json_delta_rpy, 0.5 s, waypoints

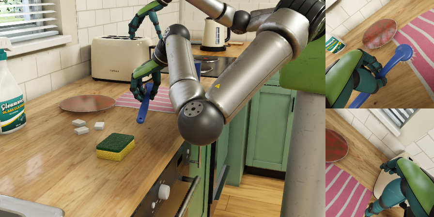R 654 0 224, 0 0 -100, 95 33 0, 96, tips 15 -12 123, 21 106 124, 4 106 125, -13 107 122, -28 104 102. L 463 251 78, 3 -13 -99, -98 -22 0, 8, tips 17 -37 124, 21 -61 125, 5 -60 125, -12 -59 121, -27 -58 109. Camera -150 1097 391, 52 -79 -32, -83 -55 1

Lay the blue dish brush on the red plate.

{"right": {"position": {"x": 0.1, "y": 0.0, "z": -0.1}}, "left": {"position": {"x": 112.5, "y": 11.0, "z": 9.9}, "rotation": {"roll": 0.0, "pitch": 0.0, "yaw": -0.5}, "grip": 0.00, "thumb": {"thumb_x": -1.7, "thumb_y": -23.4, "thumb_z": -10.8}, "index": {"index_x": -0.4, "index_y": 14.1, "index_z": -4.7}, "middle": {"middle_x": -0.1, "middle_y": 7.0, "middle_z": -3.0}, "ring": {"ring_x": 0.7, "ring_y": 2.4, "ring_z": -0.6}, "little": {"little_x": 0.0, "little_y": 0.1, "little_z": 0.0}}}
